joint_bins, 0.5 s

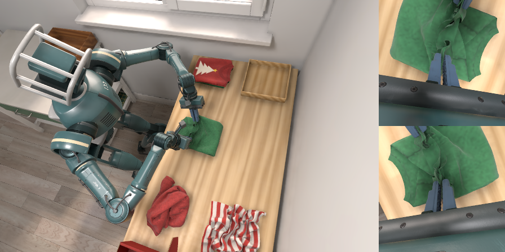R joints 80 43 -82 114 -107 64 4, 471 -66 69, 31 41 -86, 91 -39 15, 5. L joints 68 35 -65 100 -99 74 -38, 495 46 70, 15 -49 -86, -97 8 -22, 6. Torso joints 276. Base. Camera 666 -439 1045, -18 41 -89, 98 13 -14

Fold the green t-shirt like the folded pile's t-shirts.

117 130 119 148 104 123 137 16 113 143 123 154 118 117 125 17 128 128 128 128
